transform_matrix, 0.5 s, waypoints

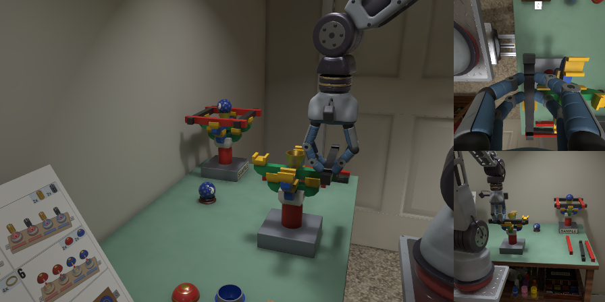R 558 -55 996, 0 -1 -100, 100 3 0, 12, tips 18 -14 146, 18 14 146, -18 14 146, -18 -15 146. Base. Camera 494 672 1263, 35 -88 -32, -93 -36 -2
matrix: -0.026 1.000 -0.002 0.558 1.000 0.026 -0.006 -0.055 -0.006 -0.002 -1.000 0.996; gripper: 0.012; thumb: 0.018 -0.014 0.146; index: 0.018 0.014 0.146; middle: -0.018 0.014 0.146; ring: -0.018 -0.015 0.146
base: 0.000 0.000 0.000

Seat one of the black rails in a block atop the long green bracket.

matrix: -0.026 1.000 -0.002 0.558 1.000 0.026 -0.007 -0.055 -0.007 -0.002 -1.000 0.996; gripper: 0.022; thumb: 0.018 -0.021 0.146; index: 0.018 0.022 0.146; middle: -0.018 0.021 0.146; ring: -0.018 -0.022 0.146
